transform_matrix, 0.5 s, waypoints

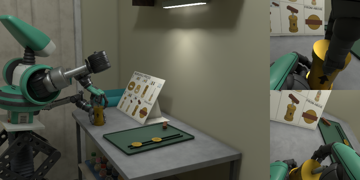R 412 -97 963, 1 0 -100, 72 -69 0, 55, tips 16 10 124, 24 79 125, 7 80 125, -10 40 58, -21 40 53. L 413 -90 864, -15 -71 -68, -98 21 0, 39, tips 14 -9 124, 15 -82 125, 6 -45 63, -10 -43 56, -22 -42 51. Base. Camera -367 -1594 1424, 56 80 -21, 82 -57 0
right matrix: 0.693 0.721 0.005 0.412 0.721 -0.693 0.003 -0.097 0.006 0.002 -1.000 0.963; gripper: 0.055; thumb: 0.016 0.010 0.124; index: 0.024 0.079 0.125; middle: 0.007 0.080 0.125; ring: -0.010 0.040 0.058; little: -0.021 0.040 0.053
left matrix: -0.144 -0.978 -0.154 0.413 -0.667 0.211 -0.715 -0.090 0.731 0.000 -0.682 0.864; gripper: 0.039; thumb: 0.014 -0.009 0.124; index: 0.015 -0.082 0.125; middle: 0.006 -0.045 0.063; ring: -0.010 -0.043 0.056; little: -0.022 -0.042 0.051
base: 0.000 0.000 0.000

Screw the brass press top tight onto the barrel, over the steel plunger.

right matrix: 0.971 -0.240 0.005 0.410 -0.240 -0.971 0.003 -0.099 0.004 -0.004 -1.000 0.961; gripper: 0.040; thumb: 0.017 0.027 0.123; index: 0.023 0.069 0.124; middle: 0.006 0.070 0.123; ring: -0.010 0.043 0.056; little: -0.021 0.041 0.051
left matrix: -0.143 -0.978 -0.153 0.414 -0.667 0.210 -0.715 -0.091 0.731 0.000 -0.682 0.864; gripper: 0.024; thumb: 0.016 -0.033 0.121; index: 0.017 -0.058 0.121
